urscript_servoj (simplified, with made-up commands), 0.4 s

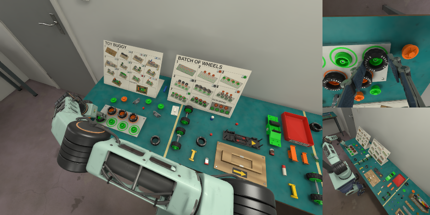R joints -93 79 -38 53 25 47 55, 264 666 43, 33 9 -94, -26 96 0, 54. Torso joints 402. Base. Camera -13 160 767, 53 20 -82, 35 -94 0
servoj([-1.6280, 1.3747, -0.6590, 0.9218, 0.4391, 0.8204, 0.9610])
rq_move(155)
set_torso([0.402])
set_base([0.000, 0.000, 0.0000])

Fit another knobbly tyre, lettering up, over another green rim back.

servoj([-1.6287, 1.3712, -0.6590, 0.9247, 0.4385, 0.8209, 0.9601])
rq_move(127)
